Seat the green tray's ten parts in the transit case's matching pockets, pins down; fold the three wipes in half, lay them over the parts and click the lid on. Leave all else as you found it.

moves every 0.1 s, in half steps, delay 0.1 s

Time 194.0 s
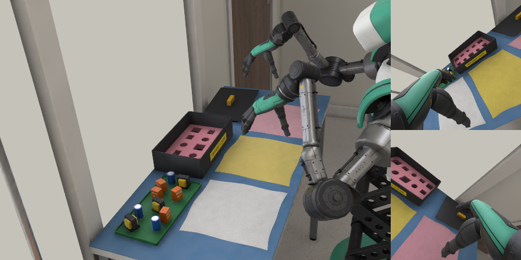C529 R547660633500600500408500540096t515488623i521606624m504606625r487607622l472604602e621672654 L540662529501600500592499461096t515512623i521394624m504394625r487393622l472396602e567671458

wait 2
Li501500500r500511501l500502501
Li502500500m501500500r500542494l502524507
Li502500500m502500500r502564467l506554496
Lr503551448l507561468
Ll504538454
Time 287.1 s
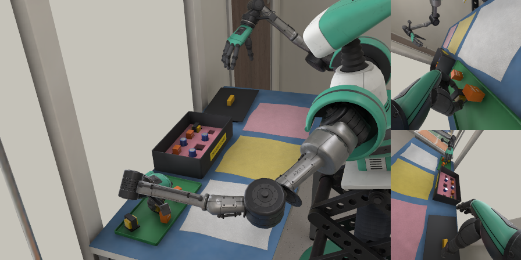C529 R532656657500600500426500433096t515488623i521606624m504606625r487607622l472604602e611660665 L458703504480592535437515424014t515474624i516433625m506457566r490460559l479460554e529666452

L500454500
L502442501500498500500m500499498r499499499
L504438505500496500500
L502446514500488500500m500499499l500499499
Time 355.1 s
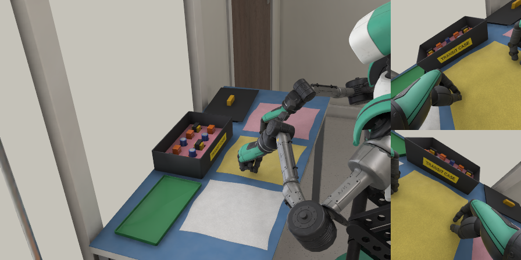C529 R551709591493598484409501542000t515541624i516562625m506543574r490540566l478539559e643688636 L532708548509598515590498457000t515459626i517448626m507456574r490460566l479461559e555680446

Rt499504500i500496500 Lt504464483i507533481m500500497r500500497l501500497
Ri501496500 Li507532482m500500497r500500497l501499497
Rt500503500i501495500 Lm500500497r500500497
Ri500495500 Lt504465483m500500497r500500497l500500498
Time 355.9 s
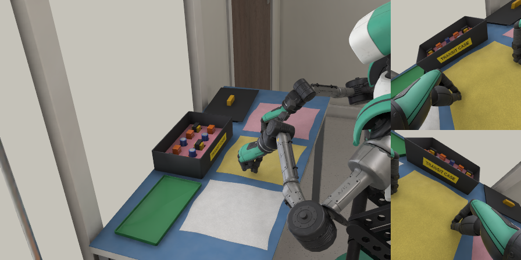C529 R551708591493598484409501542000t515543625i516555627m506543574r490540566l478539559e643688636 L532709548509598516590498457000t515458625i517450625m507456566r490460559l479460553e555680446

Rt502519494i503482494m500500498r500501498l501500499
Rt503530487i505472487m500500497r500500497l501500497 Lm500499498r499499499l500499499
Rt505535483i507466482m500500497
Rm500500497r500500497l501500497 Lr500498499
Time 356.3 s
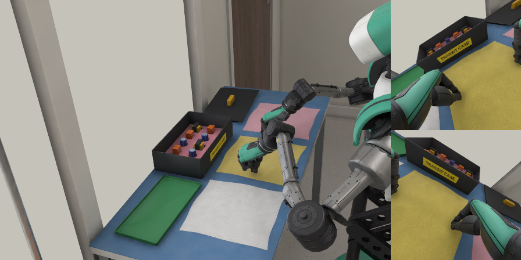C529 R551709591493598484409501542000t514544625i517552626m506544573r490540564l479539557e643688636 L532709548509598516590498457000t515458625i517450625m507455563r490459557l478459551e555680446

Rt506535483m500500497r500500497l501500498 Lr500498499
Rm500500497r500500497l500500498
Rm500500497r500500497l500500498
Ri506469483m500500497r500500497l500500498
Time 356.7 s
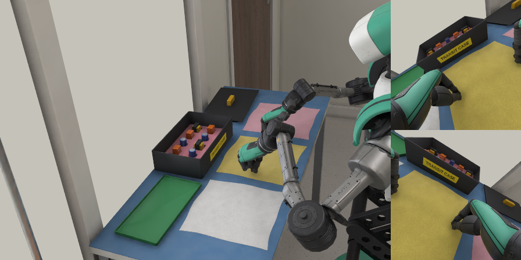C529 R551709591493598484409501542000t511545625i517551626m506545570r491540561l479539555e643688636 L532709548509598516590498457000t515458625i517450625m507455563r490457556l478458551e555680446

Rm500500497l500501498
Rm500500497r499501498l500501498
Rm500500497
Rm500500497l500501499
Rm500500497r500501499l500501499
Rm500500497
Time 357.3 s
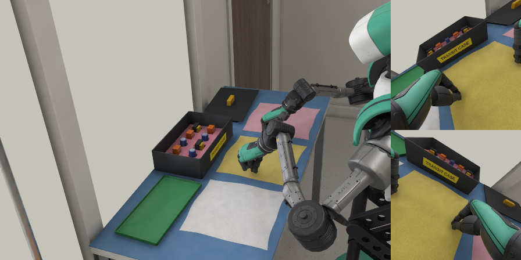C529 R551709591493598484409501542000t511545625i517551626m506546566r490541557l478541551e643688636 L532709548509598516590498457000t515458625i517450625m507455563r490457556l478458551e555680446

Rr500501499l500501499
Rr500502499
Rm500499498
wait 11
R500490500t507529487i505474487m500499500r500500501l500500501 L497498498t504469486i506527485m500500501r500500501
R500482500t505507497i502490495m500500502r500498503 L497488498t502487494i502508496m500501505r500501502l501502502
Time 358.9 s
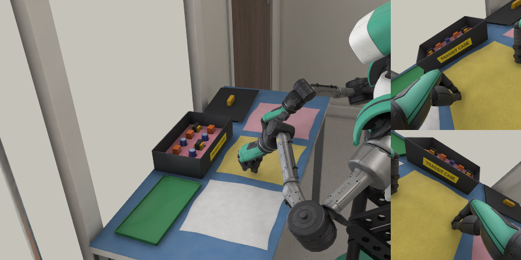C529 R551708591493598484409501542000t511545625i517551626m506546564r490543556l478542551e643688636 L532709548509598516590498457000t515458625i517450625m507455563r490457556l478458551e555680446

R498482499506492499500t503486500i498512500m500499504r500499505l501498505 L498484499495506504500t501508498i499489500m500501509r500502505l500501504
R500486497511484499500t503483500i498517500m500499506r500498505l501497508 L502484501491514508500t501514499i498482500m500499507r500502509l500502505
R500490497515480497500t502487500i498516500r500499504 L502488501489520511500t501517500m500500506l500501504
R500494497515476497500t501488500r500500502 L502492501487524510500t500513501m500500502l500500502
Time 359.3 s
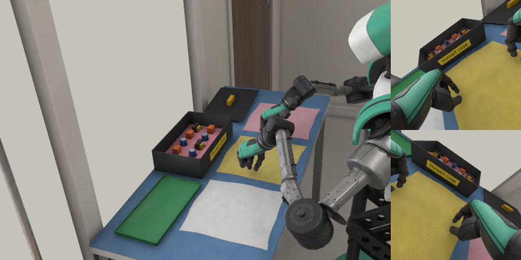C529 R551705591495599488407500536006t515533625i516564626m506544569r490541561l479539557e641686637 L531706547506599511588499452005t515466624i516437625m507455571r490459563l478460556e554679447

R498496496518476496500m500500502r500500502 L500494503486524512500m500500502r500500502l501500502
R500496497517478498500m500500502r500500502 L502496504487522510500m500501501
R500496497510486497500m500500502 L502496501492514507500l501501502
Rm500500502r500500502 Ll500500502
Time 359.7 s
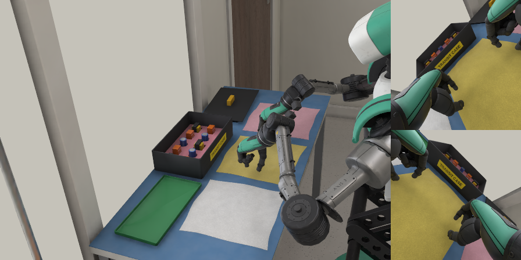C529 R551704591498600500402499520017t515524625i515569625m506544572r490541564l479539559e638685638 L531705547500600501579501438017t515476625i515431625m507456574r490459566l479461558e552677448

R501500498500498500500m500500502 L500500500499502502500
hold
L500500500500500500500
Rm500500501 Li500499500
Lt500504500i500494501m499500504r500501501
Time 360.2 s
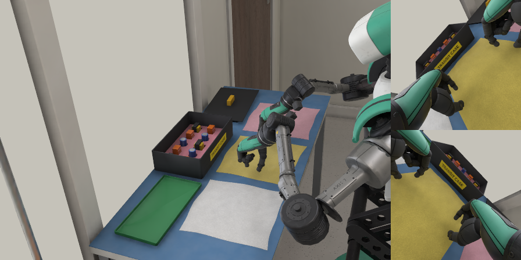C529 R551704591499600500402499519018t515524625i515570625m506544574r490541566l479539559e638684638 L531705547499600500578501437017t515476625i515431625m507457574r490459566l479461560e552677449

Lt500514502i501486502m499497520r500502512l501502505
Lt500526500i502472500m497477542r498491538l501500525
Lt500529498i504473498m496445545r497459553l497476545
Lt500523497i505479497m499447529r496433540l492442539
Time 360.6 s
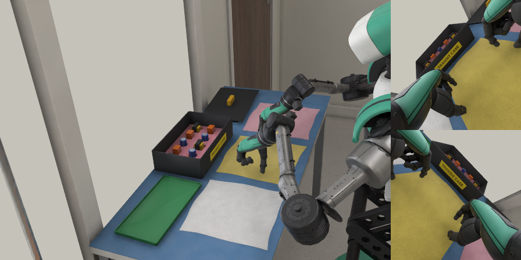C529 R551704591499600500402499519017t515524625i515570625m506544574r490541566l479539559e638684638 L531705547499600500578501437051t515494626i516410627m504446607r490459593l480464576e552677448

Lm501464509r499443516l492438517
Li502496499m501483500r501476501l495461498
Lr501491498l500484494
Ll501494497
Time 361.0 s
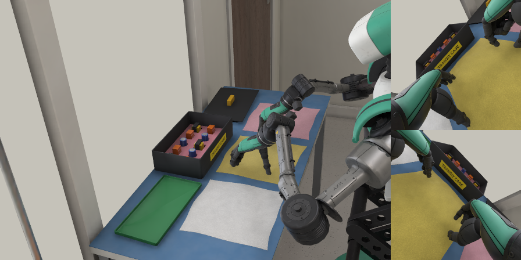C529 R551704591499600500402499519017t515524625i515570625m506544574r490541566l479539559e638684638 L531705547499600500578501437096t515512623i521395625m504397626r487398622l471400605e552677448

Rt500499500i500502501 Lm500498500
Rt499492501i500510502m499501511r499500503l500500501
Rt499479501i500521501m498509531r499500525l502497513
Rt500473500i503529499m498537547r497526551l499509538
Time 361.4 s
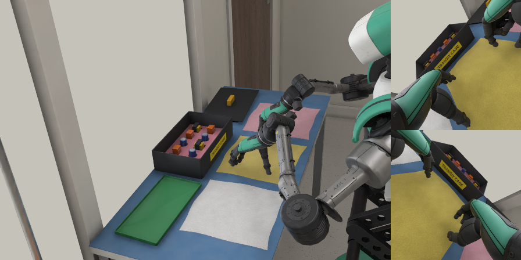C529 R551704591499600500402499519025t515520625i515576627m506543581r490540568l479539560e638684638 L531705547499600500578501437096t515512623i521397625m504394625r487393621l472396602e552677448

Rt501472497i503522498m498559538r496553552l495541547
Ri505515497m500552518r498564529l491566528
Rm501526503
Rm500510499r501519498l499523495
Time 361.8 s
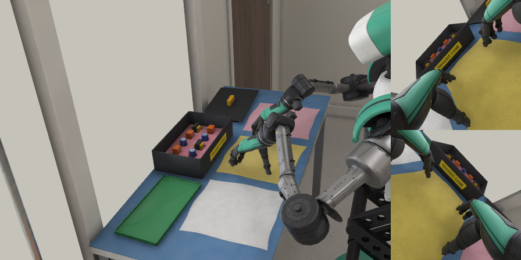C529 R551704591499600500402499519096t515490623i519604625m504601626r487596624l473588609e638684638 L531705547499600500578501437096t515512623i521397625m504394625r487393621l472396602e552677448

Rt500499500r501506498l500509495
Rt500507502i500498501m500498500r500500499l501500500 Lt500494501i500501500m500502500r500503500l500501501
R500504500i500495501m500495500r500496499 L502504501t500493501i500504500m500505500r500505500l500503502
R502508501t500506501m500495500r500495500l500499501 L502508501r500505500
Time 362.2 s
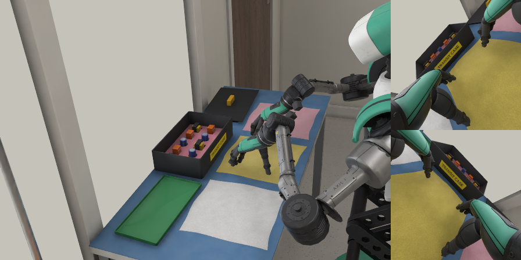C529 R551704591499600500402499519096t515491624i521604625m504604625r487605622l472602604e638684638 L531705547499600500578501437096t515509624i521399626m504395625r488395621l472396602e552677448

R500512503t500501500i500497501m500501500r500495500l500498501 L502512501m500505500r500505500l500504502
R500512503t500506501i500497501m500499500 L502510501m500504500
R500508500502502501500t499500500i500498500m500498500l500499500 L500506500502500501500
Rt500504501i500498500m500498500l500499500 L500502500t500498501i501492498m501500500
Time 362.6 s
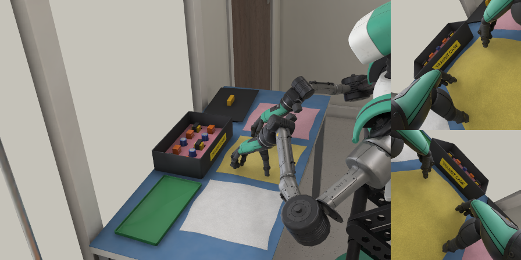C529 R551707591499600500402499519088t515497625i520599626m504601625r487599622l472599605e639685638 L532707548499600500578501437087t515505624i520405627m504401625r488401621l472401605e552678448

R501500498500500500500t500510501i500496501m500497500 Lt500493501i500495499m500501500
Rt500516501i500493501m500496500 Lt500500501
Rt500512501i500494501l500501500 Lt500502500i500501500
Rt500489498i501503498m500501500l500499501 Li500501499
